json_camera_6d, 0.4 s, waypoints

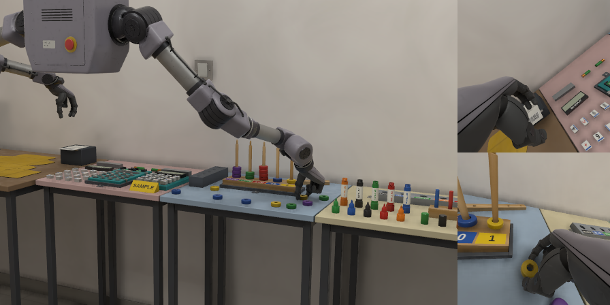R 266 153 2155, -22 90 37, 81 -4 59, 19, tips 15 22 124, 22 70 126, 5 43 75, -11 40 66, -27 38 60. L -685 -161 2572, -1 99 17, -47 14 -87, 48, tips 15 -15 124, 23 -78 125, 5 -78 125, -11 -40 66, -27 -38 59. Base. Camera 526, 1 -99 -17
{"right": {"position": [0.266, 0.153, 2.155], "rotation": [-0.546, -0.424, 0.722, 0.809, -0.044, 0.586], "gripper": 0.019, "thumb": [0.015, 0.022, 0.124], "index": [0.022, 0.070, 0.126], "middle": [0.005, 0.043, 0.075], "ring": [-0.011, 0.040, 0.066], "little": [-0.027, 0.038, 0.060]}, "left": {"position": [-0.685, -0.161, 2.572], "rotation": [0.883, 0.087, -0.462, -0.470, 0.143, -0.871], "gripper": 0.048, "thumb": [0.015, -0.015, 0.124], "index": [0.023, -0.078, 0.125], "middle": [0.005, -0.078, 0.125], "ring": [-0.011, -0.040, 0.066], "little": [-0.027, -0.038, 0.059]}, "base": [0.000, 0.000, 0.000]}

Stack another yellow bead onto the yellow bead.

{"right": {"position": [0.266, 0.154, 2.155], "rotation": [-0.546, -0.423, 0.723, 0.809, -0.043, 0.586], "gripper": 0.002, "thumb": [0.016, 0.037, 0.121], "index": [0.021, 0.055, 0.122], "middle": [0.005, 0.043, 0.072], "ring": [-0.011, 0.040, 0.063], "little": [-0.027, 0.038, 0.057]}, "left": {"position": [-0.686, -0.161, 2.572], "rotation": [0.882, 0.087, -0.462, -0.470, 0.143, -0.871], "gripper": 0.048, "thumb": [0.015, -0.015, 0.124], "index": [0.023, -0.078, 0.125], "middle": [0.005, -0.078, 0.125], "ring": [-0.011, -0.040, 0.066], "little": [-0.027, -0.038, 0.059]}, "base": [0.000, 0.000, 0.000]}
